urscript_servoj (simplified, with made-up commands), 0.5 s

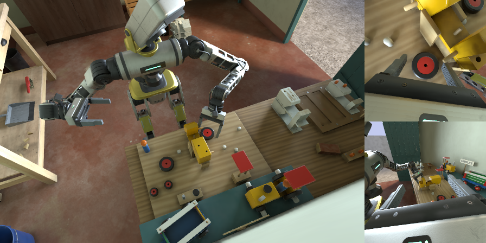R joints -15 47 53 132 -42 76 -50, 276 -247 308, 32 94 -7, 93 -30 21, 110. L joints 18 56 -29 134 -123 73 8, 383 168 46, 40 -40 -83, -71 -70 0, 89. Torso joints 369. Base. Camera 809 -86 918, -52 15 -84, 34 94 -5
right: servoj([-0.2681, 0.8137, 0.9242, 2.3102, -0.7283, 1.3262, -0.8787])
right: rq_move(0)
left: servoj([0.3166, 0.9821, -0.4991, 2.3396, -2.1484, 1.2751, 0.1395])
left: rq_move(49)
set_torso([0.369])
set_base([0.000, 0.000, 0.0000])

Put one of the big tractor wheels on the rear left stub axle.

left: servoj([0.3079, 0.9703, -0.5129, 2.3219, -2.1706, 1.2603, 0.1294])
set_base([0.000, 0.000, 0.0001])
